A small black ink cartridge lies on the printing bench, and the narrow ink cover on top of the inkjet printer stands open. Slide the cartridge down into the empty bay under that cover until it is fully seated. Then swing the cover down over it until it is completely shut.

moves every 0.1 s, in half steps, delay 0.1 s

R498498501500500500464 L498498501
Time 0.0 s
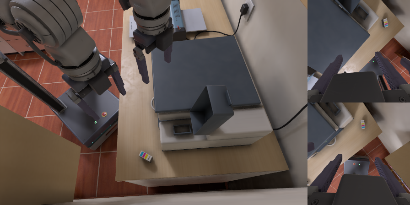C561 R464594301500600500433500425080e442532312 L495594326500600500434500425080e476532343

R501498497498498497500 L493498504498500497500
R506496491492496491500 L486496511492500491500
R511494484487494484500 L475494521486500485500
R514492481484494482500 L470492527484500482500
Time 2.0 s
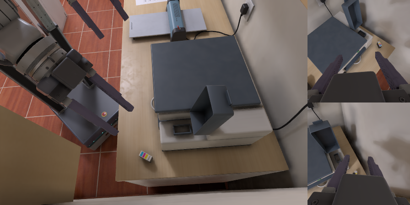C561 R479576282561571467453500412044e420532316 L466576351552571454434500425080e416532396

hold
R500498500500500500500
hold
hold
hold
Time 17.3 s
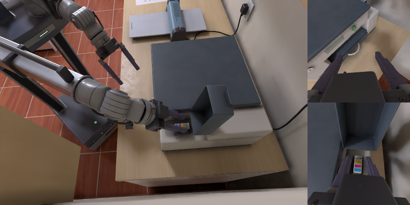C561 R515632301572569504506500400034e447589310 L466632352553570452434500425080e414589398

R497442499e498452501 L500442500e498452501
R498442501e498452501 L498442501e498452501
R500444500e500452500 L498444501e498452501
R500442500e500452500 L498442501e498452501
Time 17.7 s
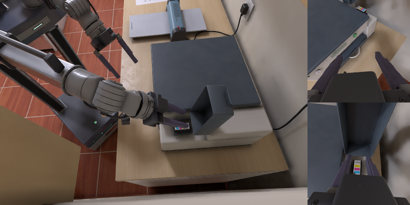C561 R514621301572569504506500400034e447579310 L466622352554569452434500425080e414579398

R498442501e498450501 L500440500e498450501
R498442501e498450501 L500442500e498450501
R498442501e498452501 L498442501e498452501
R500444500e500452500 L497442499e498452501
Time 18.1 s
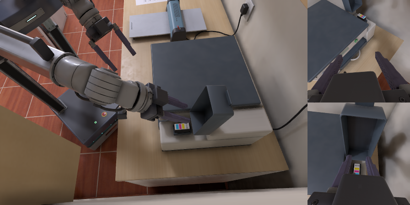C561 R514611301572569504506500400034e447569310 L466612352554569452434500425080e414569398

R500444500e500452500 L497444499e499452498
R498452501e504452500 L500452500e502452496
R498464501e506460501 L500464500e504460495
R498480501e503478501 L500480500e503478498
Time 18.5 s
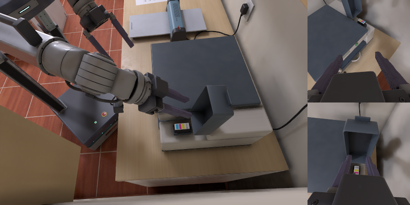C561 R514602301571570505506500400034e447559310 L466602352553570453434500425080e414559398

hold
hold
L498498501
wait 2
R502482499501500490518
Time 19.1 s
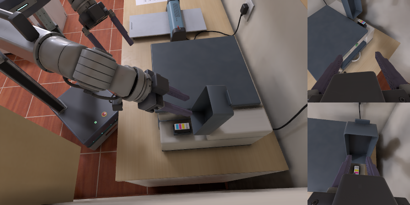C561 R514601301571570504506500400034e448557310 L466601352553571453433500425080e414557398

R509466499501500480500
R522448500502500470500
R537438502502500466500
R557444504502500470500
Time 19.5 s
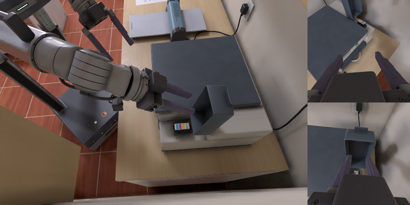C561 R517596301578562505506500400034e445557310 L466601352553571453433500425080e414557398

R573458506500500478500
R583480506
R580496506499500498500
R564508504500500504500
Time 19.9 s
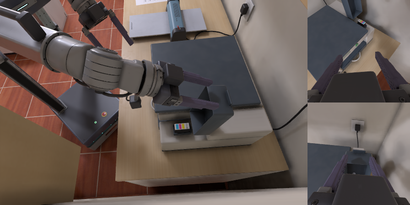C561 R530588302587549505506500400052e453557310 L466601352553571453434500425080e414557398

R550514504501500509500
R538518504499500510500
R534522502499502513500
R532528501499502517500
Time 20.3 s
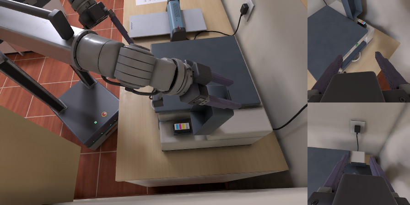C561 R541590302584554505506500400052e466557310 L466601352553571453433500425080e414557398

R514530500499500520500
R493528500499500517500
R468514499
R457498499500500500500
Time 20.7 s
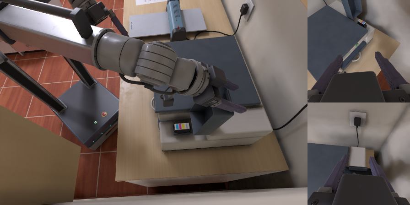C561 R545596302577563504506500400052e473557310 L466601352553571453433500425080e414557398

R445498500
R443502496500500500500
R435506495500500504500
R430510495500500507500
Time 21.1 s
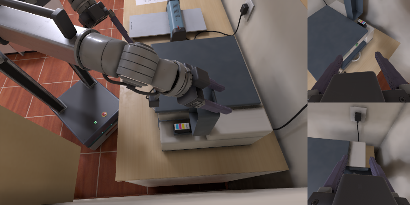C561 R535597302577563504506500400052e464557310 L466601352553571453433500425080e414557398

R426516496500500512500
R427524497499500517500
R428532496498500523500
R431538497498500527500
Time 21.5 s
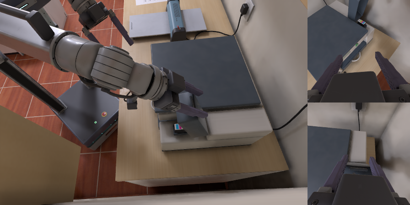C561 R522600301572569504506500400052e454557310 L466601352553571453434500425080e414557398

R437544495497500533500
R445546495498500537500
R459538495497500533500
R473528498498500527500
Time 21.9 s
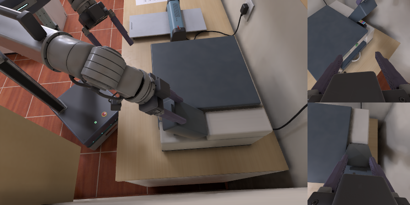C561 R510608300557582503506500400052e452557310 L466601352553571453433500425080e414557398

R486514500
R493504500500500507500
hold
R498498501
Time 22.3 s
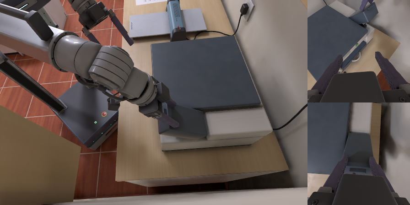C561 R506612300546589502506500400052e455557310 L466601352553571453433500425080e414557398

hold
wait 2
R498504501e500506500 L497504499e499506498
R498518501e500520500 L497518499e499520498
R500536500e502536499 L500536500e502536499
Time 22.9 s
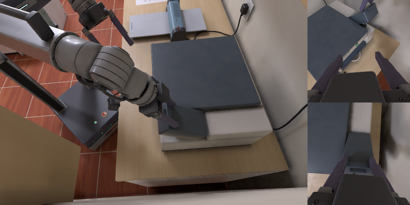C561 R506613300546589502506500400052e455557310 L466602352553571453434500425080e414557398

R500552500e504546500 L500552500e503546498
R500562500e509550499 L500560500e506550494
R498558501e504550500 L498558501e502550496
R497556499e502548499 L498554501e501548497
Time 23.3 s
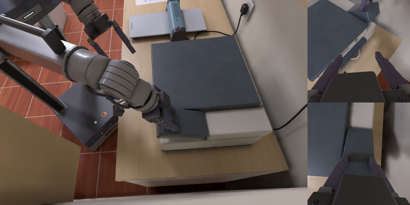C561 R506623300544590502506500400052e456565310 L466612351552572454434500425080e415565397

R497554499e500548500 L498554501e500548500
R499552498e500548500 L497550499e500548500
R500542500e493548500 L498540501e495548503
R500524500e493530500 L498522501e495530503
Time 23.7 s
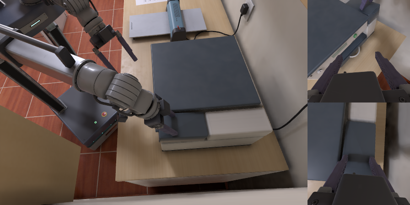C561 R506633300545589502506500400052e456575310 L466621352552572453433500425080e415575397

Re497512499 Le498512501
hold
hold
hold
hold
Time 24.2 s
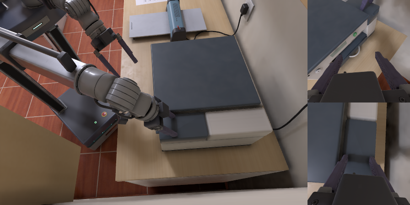C561 R506634300546589503506500400052e455579310 L466623352553571453434500425080e414579398

R498490501e501490502 L501488497e499490498
R498472501e501472502 L501470497e499472498
R500452500e498456501 L500452500e498456501
R498438501e496450500 L497438502e495450503
R498432501e490450499 L497432502e493450507
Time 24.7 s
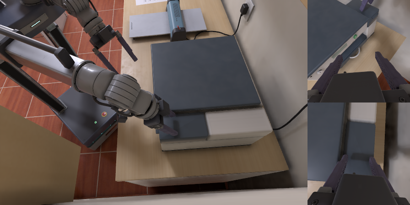C561 R506630300546589503506500400052e455574310 L466619351553571453434500425080e414574398

R498436501e493450500 L498436501e495450503
R499440498e497450499 L500442500e498450501
R500446500e504450500 L500450500e502450496
R500460500e507458500 L500464500e504458495
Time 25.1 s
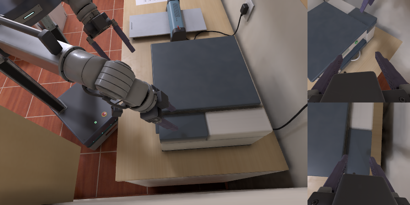C561 R506619300547588503506500400052e454564310 L466608352554569452434500425080e414564398

hold
hold
L497500499
hold
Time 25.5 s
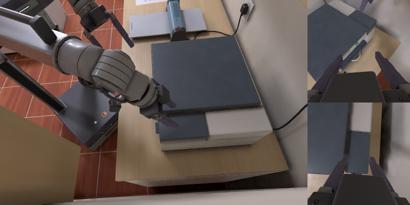C561 R506615300546589502506500400052e455559310 L466603352553571453434500425080e414559398

hold
hold
hold
hold
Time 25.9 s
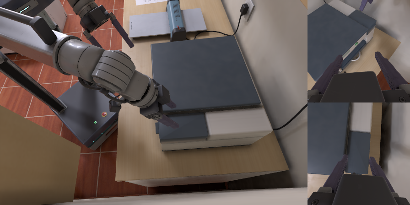C561 R506615300546589502506500400052e455559310 L466604352553571453434500425080e414559398

hold
hold
hold
hold
